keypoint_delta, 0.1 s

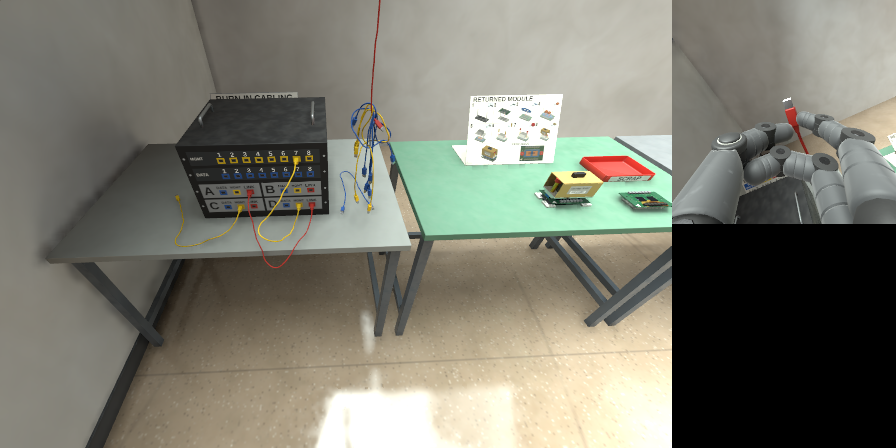R 90 -198 880, 1 17 99, 88 46 -9, 0, tips 0 0 169, 15 25 179, -15 -24 120. Base. Head -3 43. Camera 1572, 0 68 73, 100 0 0

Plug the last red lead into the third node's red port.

R500500500t500517488i500477492m500499499 E500501
